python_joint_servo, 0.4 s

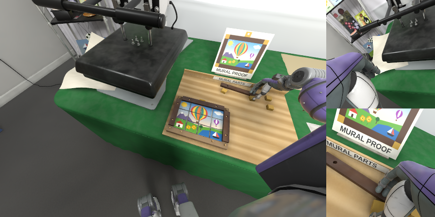R joints 16 61 17 72 65 -56 15, 412 -612 31, 0 24 -97, 80 -58 -14, 40, tips 15 19 124, 24 74 126, 6 75 126, -10 40 66. L joints 107 66 -28 138 92 -115 62, 357 239 408, 0 0 -100, -100 0 0, 96, tips 15 12 123, 21 -106 124, 4 -106 125, -13 -107 122. Torso joints 419. Base. Head -16 57. Camera 158 -19 519, 53 -15 -84, -28 -96 0
right.servo_j([0.284, 1.067, 0.299, 1.259, 1.133, -0.969, 0.264])
right.gripper.move(0.040)
right.move_thumb(0.015, 0.019, 0.124)
right.move_index(0.024, 0.074, 0.126)
right.move_middle(0.006, 0.075, 0.126)
right.move_ring(-0.010, 0.040, 0.066)
left.servo_j([1.876, 1.147, -0.480, 2.405, 1.599, -2.010, 1.091])
left.gripper.move(0.096)
left.move_thumb(0.015, 0.012, 0.123)
left.move_index(0.021, -0.106, 0.124)
left.move_middle(0.004, -0.106, 0.125)
left.move_ring(-0.013, -0.107, 0.122)
torso.move(0.419)
base.move(0.000, 0.000, 0.000)
head.move(-0.281, 0.993)

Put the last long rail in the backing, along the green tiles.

right.servo_j([0.300, 1.081, 0.267, 1.325, 1.048, -0.977, 0.373])
right.gripper.move(0.039)
right.move_index(0.024, 0.073, 0.126)
right.move_middle(0.006, 0.073, 0.125)
left.servo_j([1.875, 1.147, -0.480, 2.404, 1.598, -2.010, 1.090])
